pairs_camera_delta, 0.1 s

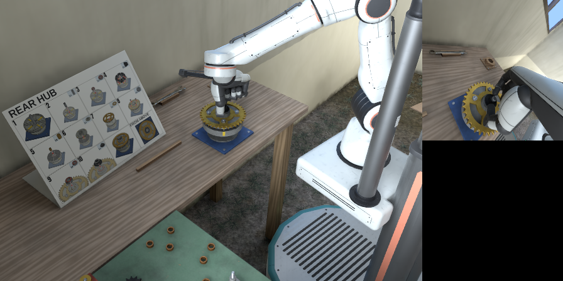R 42 -104 1454, 3 75 66, 23 -65 73, 15, tips 24 41 154, 24 92 156, 9 63 95, -14 59 84, -30 56 76. Base. Camera 957, -1 -77 -64

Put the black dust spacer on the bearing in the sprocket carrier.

position x=+0 y=-4 z=-4 grip=+4 thumb thumb_x=-1 thumb_y=-4 thumb_z=+1 index index_x=+0 index_y=+4 index_z=+1 middle middle_x=+0 middle_y=+0 middle_z=+8 ring ring_x=+0 ring_y=-2 ring_z=+8 little little_x=+0 little_y=+0 little_z=+4
